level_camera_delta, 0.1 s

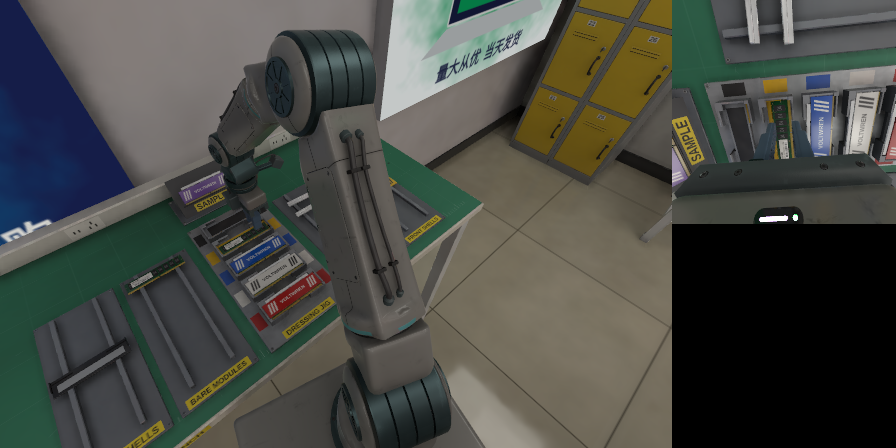R -203 612 542, 1 100 1, 64 0 -77, 22. Base. Camera 674, 0 76 65, 100 0 0

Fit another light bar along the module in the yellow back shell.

R546497531500500500500 B500500500
